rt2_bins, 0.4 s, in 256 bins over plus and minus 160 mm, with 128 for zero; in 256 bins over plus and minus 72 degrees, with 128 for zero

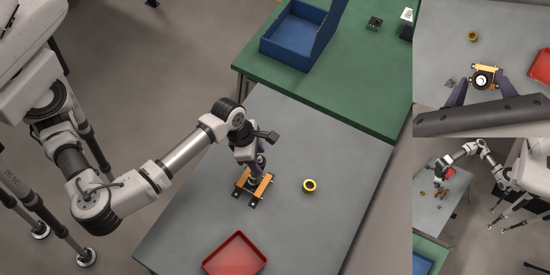R 787 165 989, 41 13 -91, 29 -96 0, 58. Base. Camera 877 -356 1932, -23 47 -85, 90 43 0

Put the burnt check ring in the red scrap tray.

0 129 128 125 128 128 128 120 128 128 128
